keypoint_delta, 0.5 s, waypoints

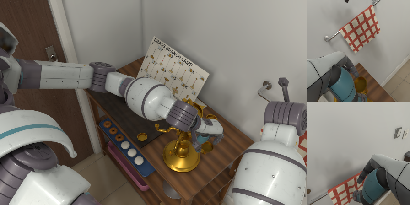R 465 674 540, 9 81 58, 99 0 -16, 11, tips 21 36 153, 23 81 155, 8 54 92. L 213 883 581, 3 100 1, -91 3 -42, 35, tips 21 -20 153, 22 -96 155, 9 -54 92. Base. Camera 1117, 0 74 67, 100 0 0

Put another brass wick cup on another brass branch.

R500500500504500499496500501t500500500i500500500m500500499 L516405520502499483506499495t500500500i500500500m500500499
